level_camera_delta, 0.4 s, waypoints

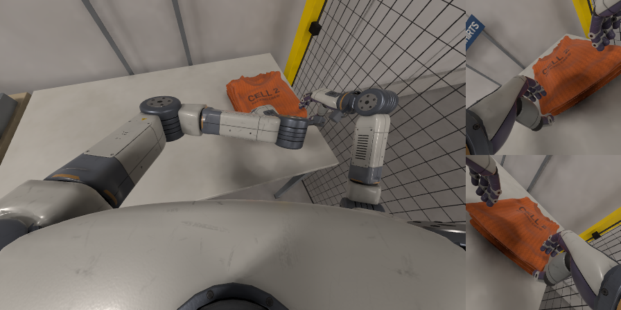R 293 470 430, -11 97 20, -48 -23 85, 46, tips 15 16 124, 21 77 125, 4 78 125, -12 78 122, -28 80 109. L 115 472 363, -6 97 22, 25 23 -94, 46, tips 15 -16 124, 21 -77 125, 4 -78 125, -13 -78 122, -28 -80 109. Base. Head 0 63. Camera 1409, 0 89 45, 100 0 0

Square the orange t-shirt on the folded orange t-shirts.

R498471504502500501500t500500500i500500500r500500500l500500500 L499471504502500500501t500500500i500500500m500500500r500499499l500500500 B500500500 E500499
